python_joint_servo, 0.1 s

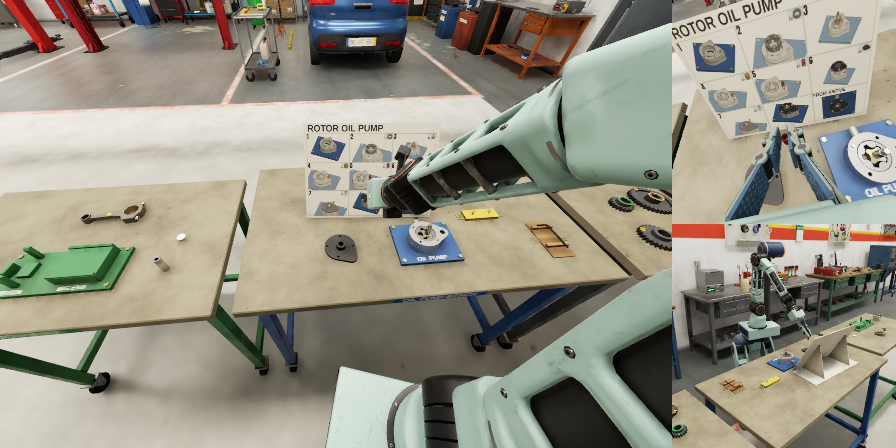R joints 87 2 106 138 50 -3 131, 494 148 166, 67 21 -71, 29 -96 -1, 12. Torso joints 317. Base. Head 12 48. Camera -3 151 601, 66 14 -74, 21 -98 0
arm.servo_j([1.521, 0.043, 1.850, 2.415, 0.870, -0.061, 2.278])
arm.gripper.move(0.012)
torso.move(0.317)
base.move(0.000, 0.000, 0.000)
head.move(0.208, 0.837)

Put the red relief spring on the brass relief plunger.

arm.servo_j([1.591, 0.065, 1.897, 2.419, 0.923, -0.058, 2.194])
arm.gripper.move(0.009)
head.move(0.206, 0.836)
